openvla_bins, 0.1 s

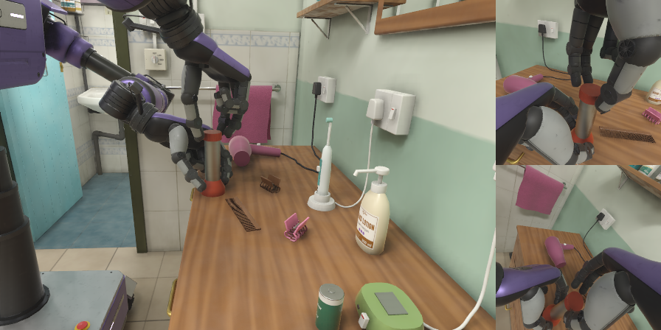R -92 -93 823, -3 94 34, 71 -21 67, 57, tips 26 40 218, 42 123 219, 11 124 219, -17 70 116, -37 69 104. L -102 43 874, 41 88 -23, -77 20 -61, 49, tips 32 -45 217, 42 -115 219, 11 -124 218, -18 -75 98, -39 -73 89. Camera 364, 3 -94 -33

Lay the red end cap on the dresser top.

128 128 128 128 144 134 87 128 128 128 128 128 128 128 128 128 128 128 128 128 128 128 128 128 128 128 128 128 52 128 128 128 128 128 128 128 128 128 128 128 128 128 128 128
